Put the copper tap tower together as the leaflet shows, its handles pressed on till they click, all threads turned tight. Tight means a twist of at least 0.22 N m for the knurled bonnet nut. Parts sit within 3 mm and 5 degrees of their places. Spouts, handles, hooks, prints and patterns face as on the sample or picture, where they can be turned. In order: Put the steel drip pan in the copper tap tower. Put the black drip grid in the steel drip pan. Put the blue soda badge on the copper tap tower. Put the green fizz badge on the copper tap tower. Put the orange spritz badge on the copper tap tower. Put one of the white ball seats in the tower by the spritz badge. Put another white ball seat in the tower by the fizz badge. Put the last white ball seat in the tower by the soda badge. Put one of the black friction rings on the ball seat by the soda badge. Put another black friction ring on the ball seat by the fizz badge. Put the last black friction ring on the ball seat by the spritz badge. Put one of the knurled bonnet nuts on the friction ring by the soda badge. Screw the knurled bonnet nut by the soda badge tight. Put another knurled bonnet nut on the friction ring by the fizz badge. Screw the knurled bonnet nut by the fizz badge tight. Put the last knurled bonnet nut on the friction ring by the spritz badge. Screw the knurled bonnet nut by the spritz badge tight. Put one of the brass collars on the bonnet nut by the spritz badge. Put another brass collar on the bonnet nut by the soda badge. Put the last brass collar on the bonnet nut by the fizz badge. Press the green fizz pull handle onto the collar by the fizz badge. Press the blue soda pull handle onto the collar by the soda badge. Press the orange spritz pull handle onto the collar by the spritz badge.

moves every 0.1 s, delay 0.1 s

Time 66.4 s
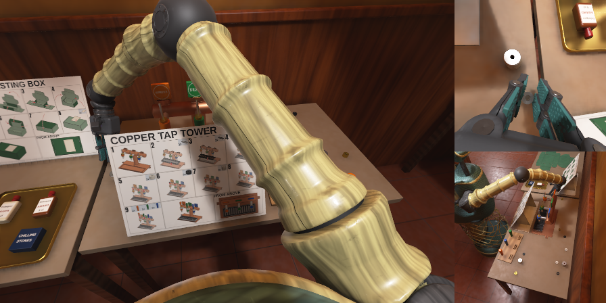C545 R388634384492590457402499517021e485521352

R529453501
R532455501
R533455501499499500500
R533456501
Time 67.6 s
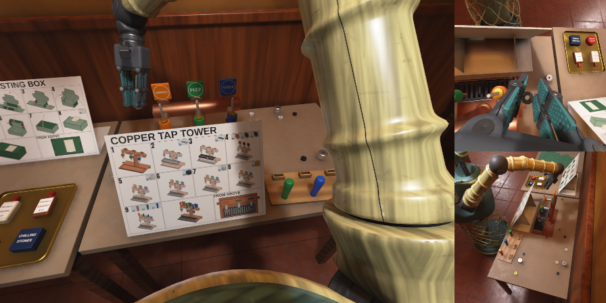C545 R433578385491590457401498517021e529482340

R532488500e524491493
R519498501
R509506500
R503506500
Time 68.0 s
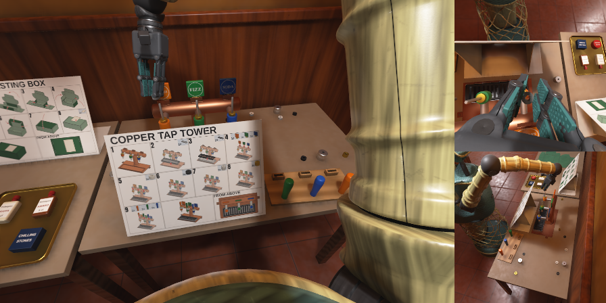C545 R444574385492590457401499517021e536479338

hold
R500500500
hold
hold
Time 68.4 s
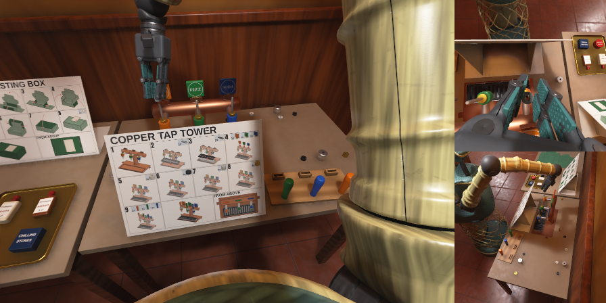C545 R445575385492590457401500517021e536479338

hold
R500503499499500500500
R500506500
R499509500
R499510500
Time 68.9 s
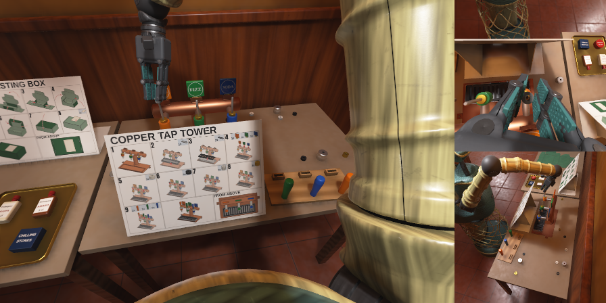C545 R445577386492590456401500517021e536480339

R500515499
R500521500
R500525500
R500525500
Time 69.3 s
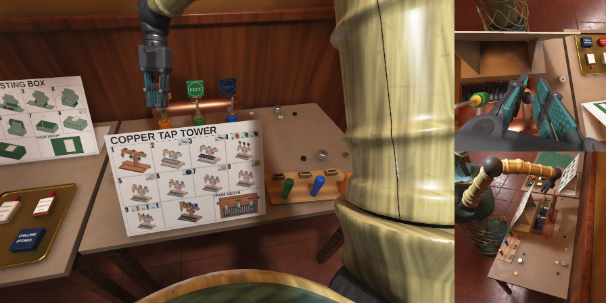C545 R445585386492590457401500517021e534483342

R500519500
R500513500
R500506499
hold
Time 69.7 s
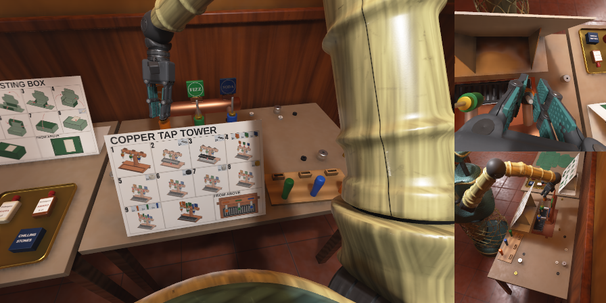C545 R445593385493590456401500517021e533484343

hold
R500500500
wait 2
R500500500500500500516
hold
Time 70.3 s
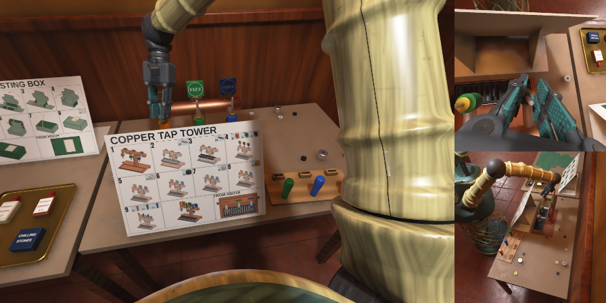C545 R445593385492590457401500517021e533484344

hold
hold
hold
hold
R500492503
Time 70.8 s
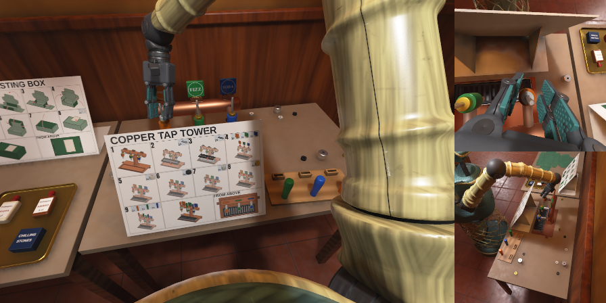C545 R445593385492590457401500517037e533484344

R501484507
R502479509
R502477510e505498499
R503474513e506498499
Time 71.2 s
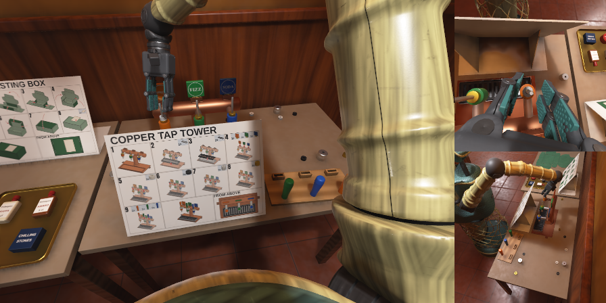C545 R445584389492590457401500517037e534483343

R506472515501499500500e506497498
R512470518502498500500
R519471522503498501500
R525478526504497501500
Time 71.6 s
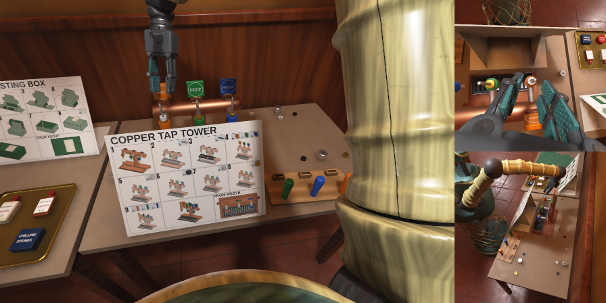C545 R451572398492591459401498515037e539482342

R528486528504496500500
R528492530505496499500
R528498532505496499500
R529503532505497500500e513508509
